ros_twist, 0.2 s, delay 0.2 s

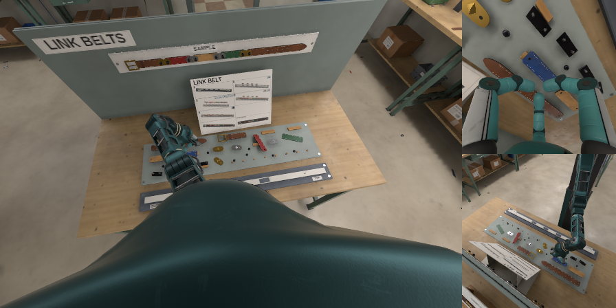R 559 151 79, 0 4 -100, -33 94 4, 16, tips 0 -16 136, 14 8 137, -14 8 137. Base. Head -8 62. Camera 93 -9 848, 46 -7 -89, -15 -99 0

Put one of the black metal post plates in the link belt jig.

twist: {linear: {x: -0.105, y: 0.134, z: -0.037}, angular: {x: -0.08, y: -0.04, z: 0.66}}
gripper: {position: 0.016}
thumb: {thumb_x: 0.000, thumb_y: 0.000, thumb_z: 0.000}
index: {index_x: 0.000, index_y: 0.000, index_z: 0.000}
middle: {middle_x: 0.000, middle_y: 0.000, middle_z: 0.000}
cmd_vel: {linear: {x: 0.000, y: 0.000}, angular: {z: 0.00}}
head: {pan: 0.00, tilt: 0.00}
